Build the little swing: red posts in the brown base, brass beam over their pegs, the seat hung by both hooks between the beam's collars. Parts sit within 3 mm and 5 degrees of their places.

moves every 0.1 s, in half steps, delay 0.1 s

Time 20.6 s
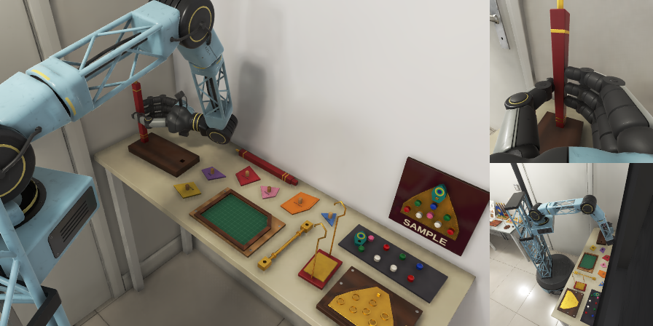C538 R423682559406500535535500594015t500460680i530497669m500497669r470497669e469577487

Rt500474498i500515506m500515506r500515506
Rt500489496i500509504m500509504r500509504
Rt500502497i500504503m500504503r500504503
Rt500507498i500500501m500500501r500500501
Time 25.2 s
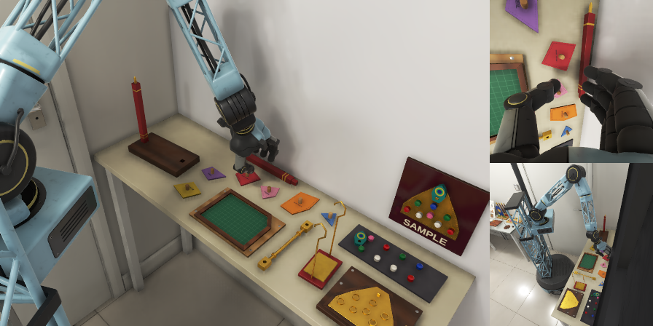C538 R515693505524590536561457566040t500468676i530530678m500531678r470531678e446527477

R510544512
R507530507
R503518508
hold
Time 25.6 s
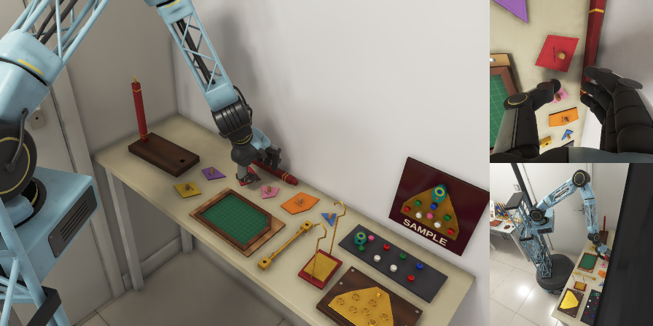C538 R518702507530589533561455566040t500468676i530530678m500531678r470531678e443537486

hold
hold
Rt500508500i500510500m500510500r500510500
Rt500519497i500516502m500516502r500516502
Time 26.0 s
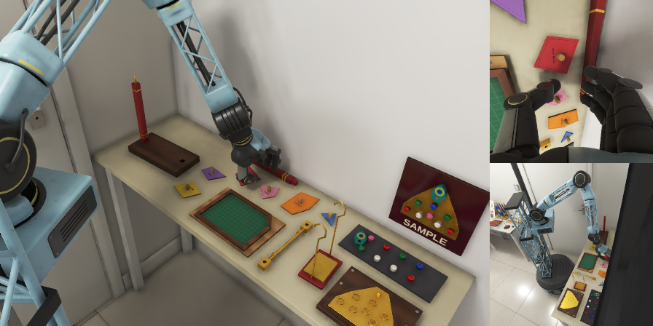C538 R518703508531589533560455566040t500468676i530530678m500531678r470531678e442539487

Rt500526491i500516502m500516502r500516502
Rt500525490i500516501m500516501r500516501
Rt500523489i500517500m500517500r500517500
Rt500519490i500516499m500517499r500517499
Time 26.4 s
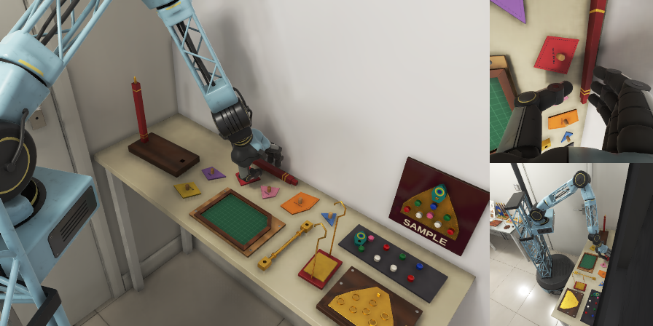C538 R518703508531589533560455566034t500493668i530550680m500550680r470550680e442539487

Rt500517491i500514498m500516498r500515498
Ri500510498
Rr500506499
Rm500502500
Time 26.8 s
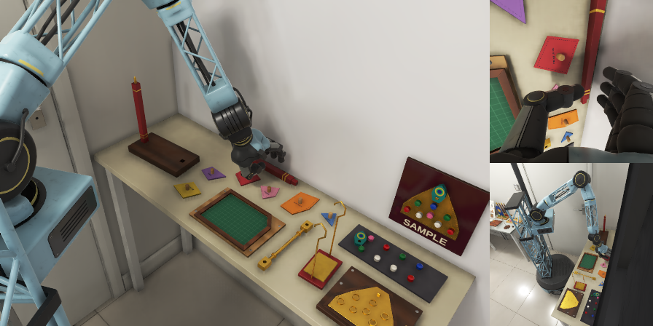C538 R518703508531589533560455566033t500511659i530566678m500567678r470567678e442539487

hold
Rt500501500i500501500
R501502502
R507512507
R514526515e510532512
R518534517e512536514
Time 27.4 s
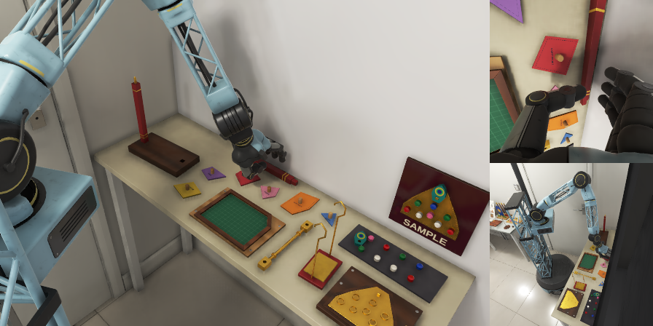C538 R519705509531589533560455566032t500513658i530568678m500569678r470569678e443540487

R518532517e513536513
R513528508e510532512
R508526504
R503526505500498500500i500503500m500502500
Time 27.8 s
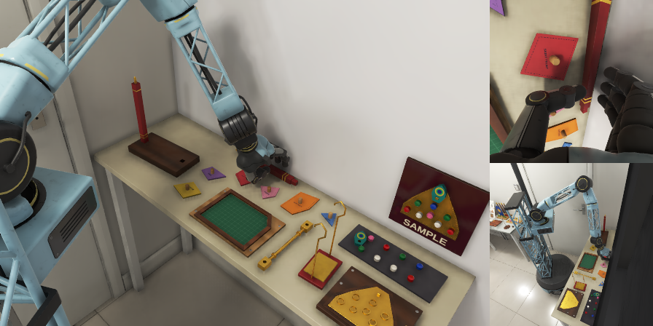C538 R522711511531589533560455566030t500513658i530567678m500567678r470567678e445547490

R503524505i500505500m500504500r500503500
R502520503i500507499m500506499r500505500
R499516503i500508499m500508499r500507500
R501510504i500509498m500508498r500507499
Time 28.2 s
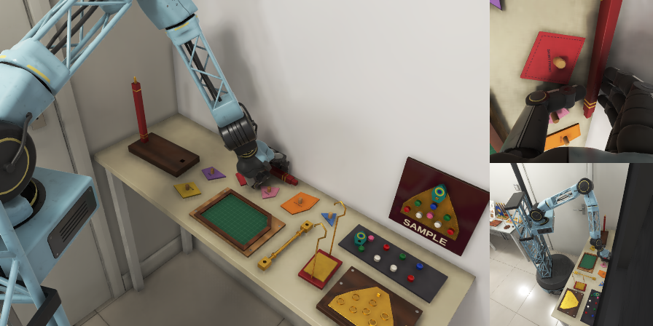C538 R522715511531589534559454566032t500513658i530568678m500568678r470568678e445552492

Rm500507499r500507499
hold
hold
R501504504
R498504501
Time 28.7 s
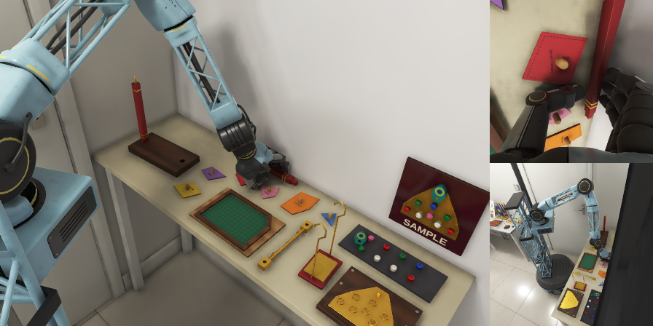C538 R521716511532588534559453566034t500513658i530571677m500570678r470570678e444553493

R496504498
R495502496
R496502498i500493502m500494501r500494501
R497500499i500487503m500487502r500488501
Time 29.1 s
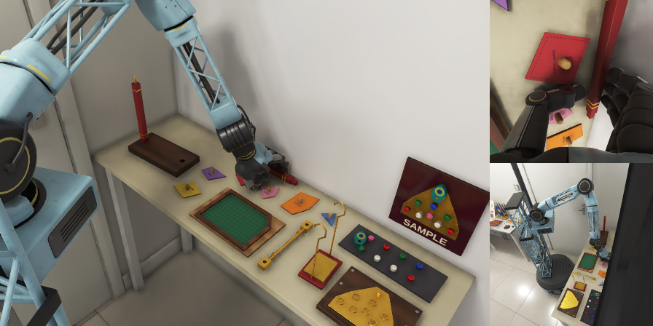C538 R521716510531589534560454566038t500513658i530575677m500575677r470575677e444552493

R498494501i500484502m500484502r500485502
R500492500i500483502m500483502r500485502
R503496505m500487501r500488501
R509502511i500494500m500495500r500498500
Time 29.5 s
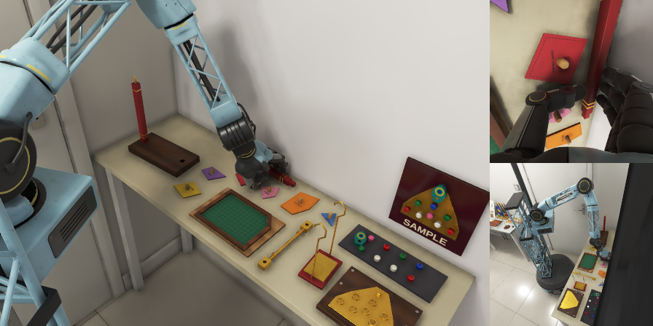C538 R521715510531589534560454566026t500513658i530563679m500562679r470562679e445551492

R508510509
R505510504i500514498m500512499r500511499
R500508500i500513499r500510499
Ri500509499
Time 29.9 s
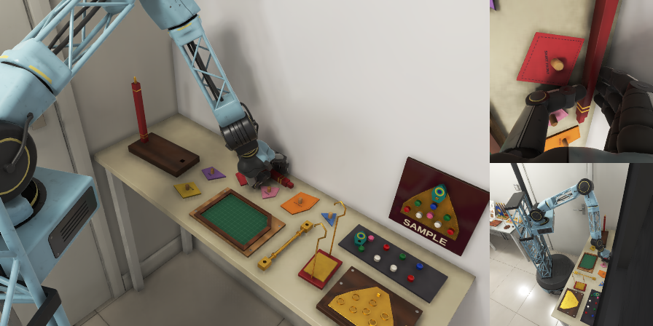C538 R522716512530589533560455566023t500513658i530559679m500559679r470561679e447552492

Ri500508499m500507499r500508499
R501498502i500510499m500510498r500511498
Ri500494500m500494499r500494499
Ri500483501m500483501r500483501
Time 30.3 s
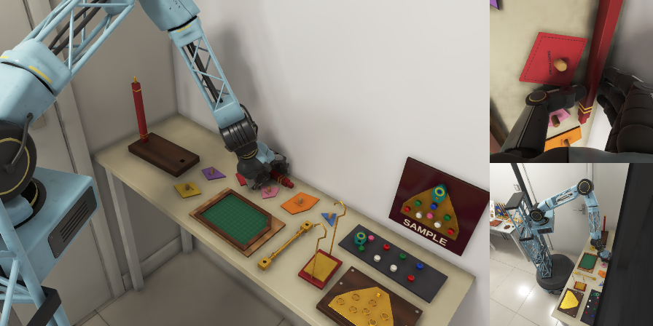C538 R522717511530589533560455566030t500513658i530567678m500566678r470566678e447552492

Rt500500501m500482501
Rt500500501m500489501
Rt500500499
Rt500499501i500494500
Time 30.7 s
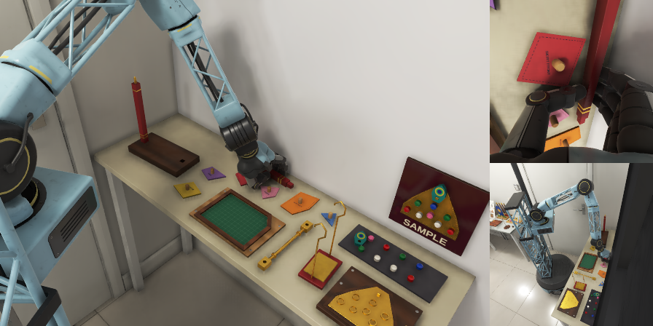C538 R522717512530589533560455566014t500513659i530552679m500551679r470551679e447552492

Rt500498503i500492499
Rt500496505i500490499
Rt500496506i500490499
Rt500495506i500491499
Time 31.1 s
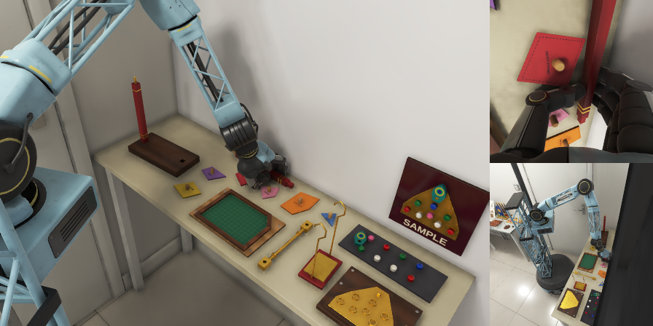C538 R522716512530589534560455566015t500512660i530548679m500550679r470550679e447552492

Ri500492499r500497500
Rt500495505r500493499
Rt500495504r500490499
R500502500t500495503r500490499
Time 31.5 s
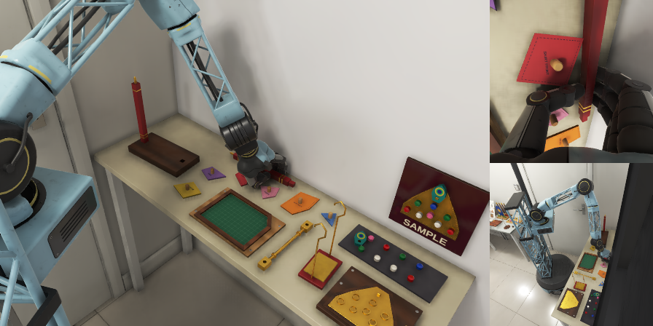C538 R522716512531589534560455566015t500511662i530545679m500550679r470549679e447552492

R499488498t500495502
R497474495t500496501e492474491
R494464494
R494464494
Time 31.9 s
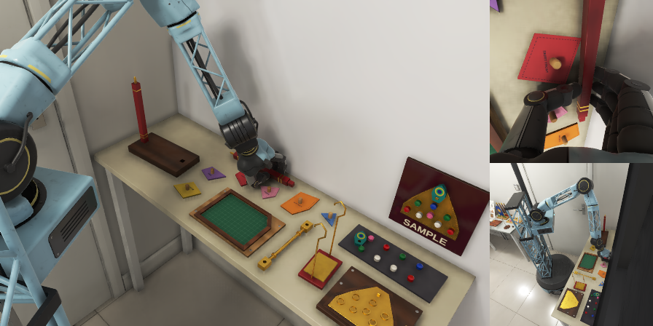C538 R522714512530589534560455566020t500507665i530543679m500550679r470545679e446549491

R497470495t500512491i500493499
R497482495i500491498
R497490499t500510492i500490498
Rt500506495r500493499
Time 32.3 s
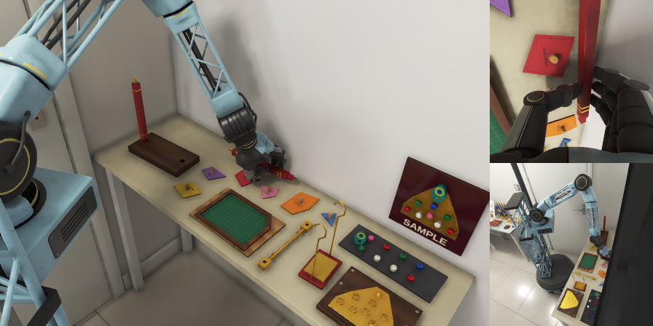C538 R521707511530589534560455566018t500509662i530542678m500550679r470545679e445543488

Rt500505496r500492499
Rt500505497
hold
hold
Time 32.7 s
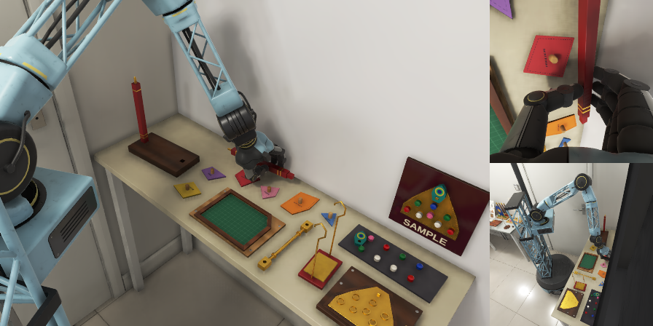C538 R521707511530589533560455566018t500509662i530542678m500550679r470546679e445543488

R492496503507506500500
R483490507516510502500
R469484511524514503500
R462480515528518503500
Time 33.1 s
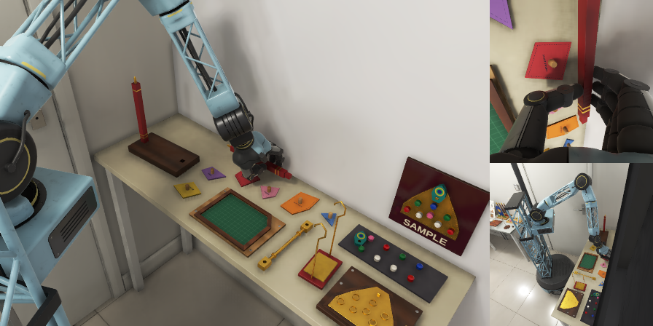C538 R518706512531587538563451560018t500509662i530541678m500550679r470546679e443543489

R458478516531520504500e467500515
R457476519531520504500e469496511
R459476517531520504500e474498508
R459474517532520505500e477498505
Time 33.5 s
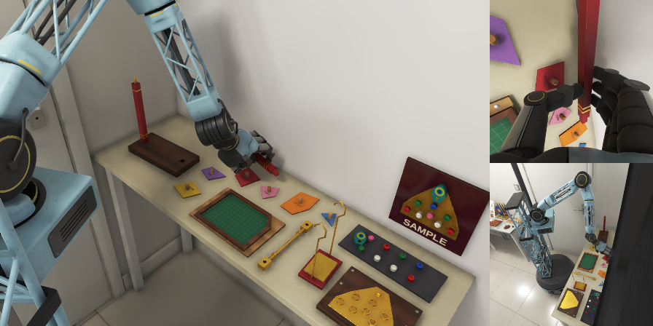C538 R510701516536578551572442538018t500509662i530541678m500550679r470546679e437542491

R457472519532520505500e478498507
R457472519531520504500e478498507
R457472519531520504500e478500507
R457470519533520502500
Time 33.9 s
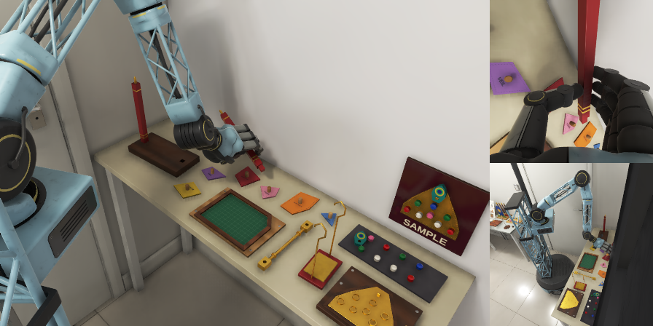C538 R501695520543566562577438513018t500509662i530541678m500550679r470546679e432541492

R457468519533520502500
R454470518532520505500
R455468520532522505500
R455468520533522502500
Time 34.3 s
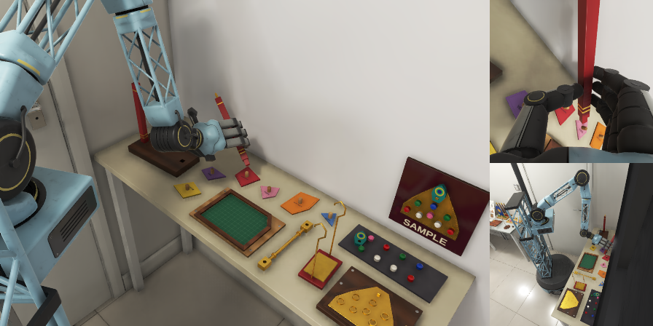C538 R492688524551553568579441487018t500509662i530541678m500550679r470546679e427541493

R454470521533520502500
R454472518531520504500
R456470517531520504500e466510510
R454470518533520502500
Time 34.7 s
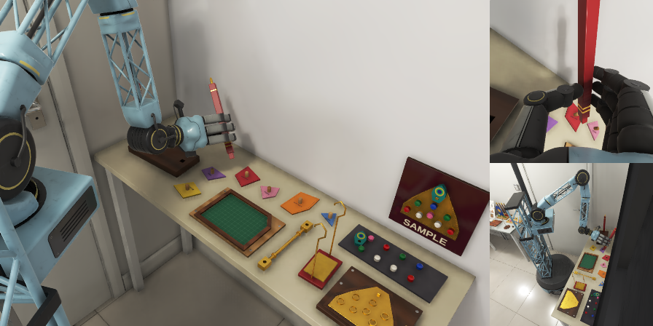C538 R483681528561538570576448462018t500509662i530541678m500550679r470546679e422541495

R453472519533520502500
R454474518531520504500
R453476516531520504500
R454480514533520502500
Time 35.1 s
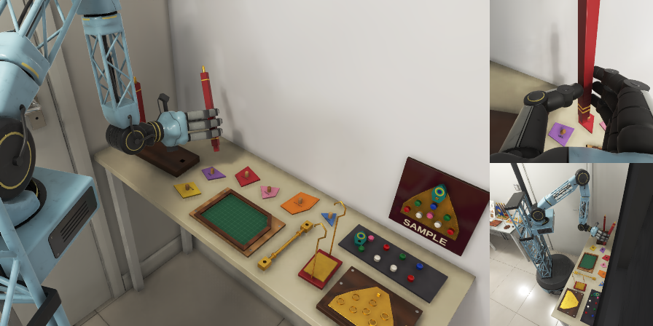C538 R474674531570524567570461440018t500509662i530541678m500550679r470546679e415543497

R453484512533522502500
R454488511531522504500
R453492509531520504500
R454498506533520502500
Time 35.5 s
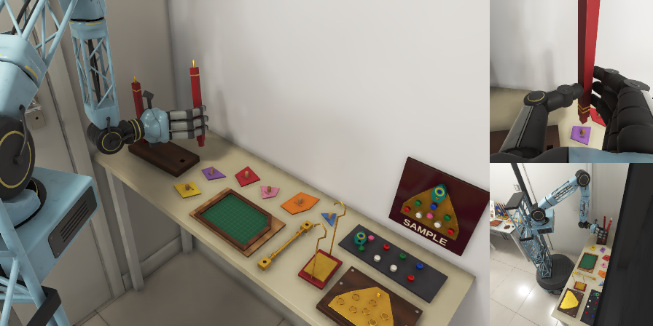C538 R465671534579513560562476425018t500509662i530541678m500550679r470546679e409546499

R453508505533520502500
R453516502531520504500
R456530495528520503500
R460540493526518502500e456566524
